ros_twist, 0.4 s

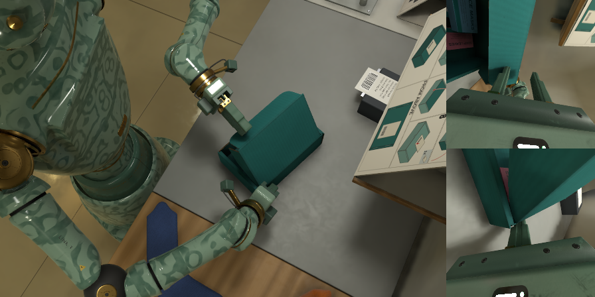R 573 -81 56, 25 70 -67, 39 56 73, 0. L 490 3 217, 77 -54 -34, 27 -21 94, 43. Base. Camera 636 -414 1161, -18 35 -92, 97 23 -10

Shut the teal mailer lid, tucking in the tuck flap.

right_twist: {linear: {x: 0.000, y: 0.000, z: 0.000}, angular: {x: 0.00, y: 0.00, z: 0.00}}
right_gripper: {position: 0.000}
left_twist: {linear: {x: -0.012, y: 0.009, z: -0.051}, angular: {x: 0.30, y: 0.46, z: 0.01}}
left_gripper: {position: 0.044}
cmd_vel: {linear: {x: 0.000, y: 0.000}, angular: {z: 0.000}}
